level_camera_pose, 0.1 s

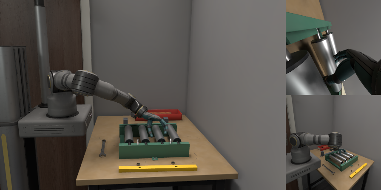R 78 408 1033, 23 84 -49, 97 -21 9, 53, tips 13 6 105, 20 72 105, 5 72 105. Base. Camera 465, 0 21 98, 100 -1 0
R520602508523584451597479509053t500500500i500500500m500500500 B500500500

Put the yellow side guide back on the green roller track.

R519594509523584452597479509044t500505500i500495500m500495500
